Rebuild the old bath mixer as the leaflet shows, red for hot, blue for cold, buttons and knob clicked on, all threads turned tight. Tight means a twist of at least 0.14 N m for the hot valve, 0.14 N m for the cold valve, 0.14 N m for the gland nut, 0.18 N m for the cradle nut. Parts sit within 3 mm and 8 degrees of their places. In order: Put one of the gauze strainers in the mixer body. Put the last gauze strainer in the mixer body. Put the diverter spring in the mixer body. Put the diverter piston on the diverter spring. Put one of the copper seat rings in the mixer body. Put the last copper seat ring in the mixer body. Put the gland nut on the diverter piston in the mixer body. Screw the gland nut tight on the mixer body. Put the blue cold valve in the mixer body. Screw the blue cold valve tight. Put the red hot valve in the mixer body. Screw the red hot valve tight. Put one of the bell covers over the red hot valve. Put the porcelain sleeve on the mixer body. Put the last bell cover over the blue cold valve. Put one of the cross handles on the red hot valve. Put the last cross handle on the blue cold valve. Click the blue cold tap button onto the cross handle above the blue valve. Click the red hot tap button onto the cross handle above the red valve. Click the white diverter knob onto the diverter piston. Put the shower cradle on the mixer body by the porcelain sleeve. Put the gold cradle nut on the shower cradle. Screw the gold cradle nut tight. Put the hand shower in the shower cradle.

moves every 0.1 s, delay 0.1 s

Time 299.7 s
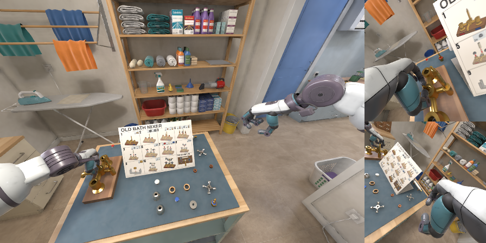C536 R583589354500600500436500577014t524534633i526583635m509555593e671544247 L385646346500600500538500408004t525459633i528425636m509444579e333573224

R485529504 L499467497500505500500m500500508
R481537505500501500500 L497459493500508500500m500500507
R478543506 L495454486500513500500m500501506
R476545506 L494455479500516500500m500500502
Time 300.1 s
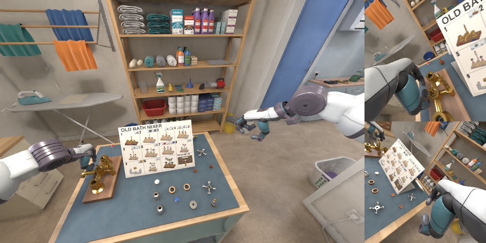C536 R577600355500600499437500577016t524533633i526584635m509555593e671545251 L384634344500600500532500405003t525459633i527425636m509445589e331568221

R475547506 L493457476500518499500m500500502
R475547506501501500500 L493460475499519499500m500500501
R475547506 L492461475499519499500
R475547507 L492461475500519499500
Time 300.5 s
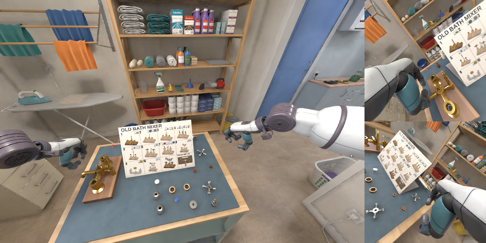C536 R567619358500600499437501578016t524533633i526584635m509555593e668548263 L382617336499600501509501400003t525459633i527425636m509445593e329554208

R475547507e488512531 L492461475500519499500
R475547507501501500500e486513532 L493462475499519499500
R476546506e485515531 L493465477499517499500
R477548506500501500500e484519530 L493470480499515498500
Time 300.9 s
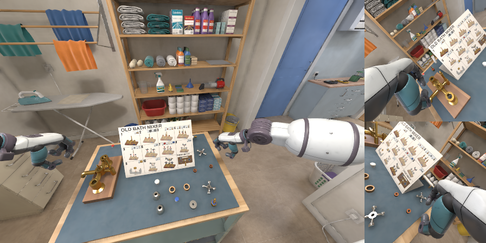C536 R557638362500600500438500578016t524533633i526584635m509555593e663553276 L379602326499600501482501402003t525459633i527425636m509446593e330543194

R479545505e485519527 L495475484499512498500
R483539505 L496480488500510499500
R490534502 L498489492499506499500
R495524502 L498492496500503499500
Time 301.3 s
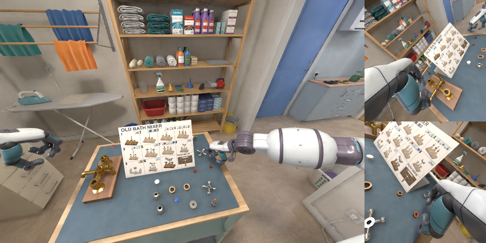C536 R549656363500600499439501579016t524533633i526584635m509555593e657560287 L377591318500600501465501406003t525459633i527425636m509446593e331537186

R499516501
R500510500 L499500499499501500500
L500500500
R500501500
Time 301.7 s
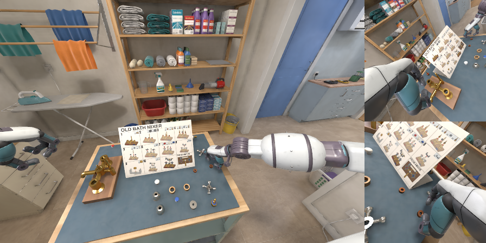C536 R548664364500600500439501579016t524533633i526584635m509555593e655564289 L376589317500600500462501408003t525459633i527425636m509446593e332536185

hold
hold
R499509501
R498517502
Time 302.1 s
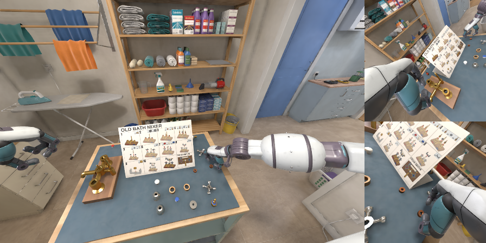C536 R548664364500600500439500579016t524533633i526584635m509555593e655564289 L377589317500600500462500408003t525459633i527425636m509446593e332536186

R499522501
R500519501
R500514500
R500509500
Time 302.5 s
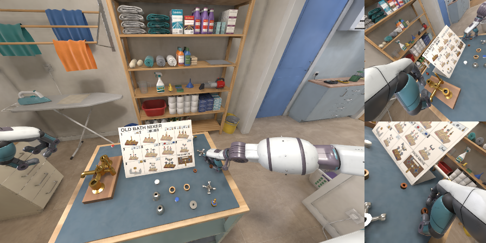C536 R547672364500600500439501579016t524533633i526584635m509555593e653568291 L377589317500600500462500408003t525459633i527425636m509446593e332536185

R500504500
R501503499500501500500
hold
hold
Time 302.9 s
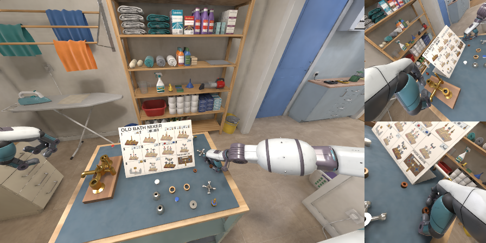C536 R547673365500600500439500579016t524533633i526583634m509555593e653569291 L377589317500600500462500408003t525459633i527425636m509446593e332536186

hold
R501500499
R501498499t500503499i500499500m500500499
Rt500505498i500496499m500499496
Rt501506498i501495498
